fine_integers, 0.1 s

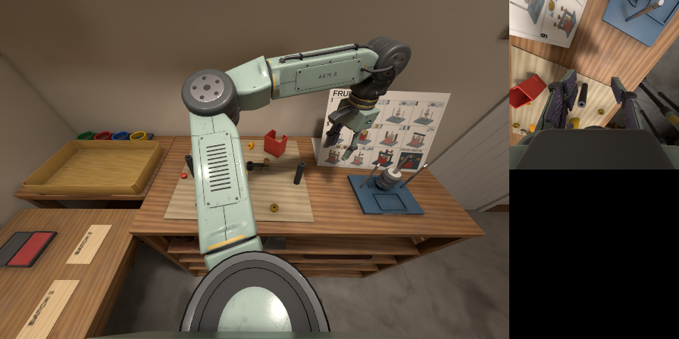R 642 -265 980, 0 0 -100, -92 -40 0, 58. Base. Head 0 49. Camera 234 0 1339, 66 0 -75, 0 -100 0
64159,-26524,97969,-26282,17209,-23,5750,0,0,0,17,8476

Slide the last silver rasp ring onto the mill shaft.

65152,-20972,97120,-26978,16037,-4,5749,-3,0,0,18,8474
